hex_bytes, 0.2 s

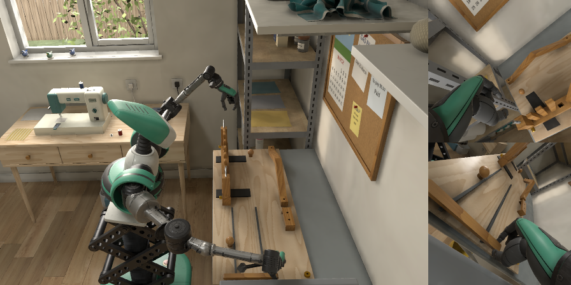R 190 1142 914, 26 97 0, 1 0 100, 7, tips 15 29 124, 16 60 125, 6 44 71, -10 40 63, -21 39 57. L 57 877 1780, -1 100 0, -100 -1 1, 16, tips 15 -25 125, 16 -69 125, 6 -43 74, -10 -40 66, -21 -39 60. Base. Camera 1185, -2 52 85, 100 3 0

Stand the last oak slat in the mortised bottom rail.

80A8096E7800800800FFF80C7FB7FF8008008008018037E58008007E57FF80D7E9800800800800800800D5A800800800800800800800800800800800800800800800800800800
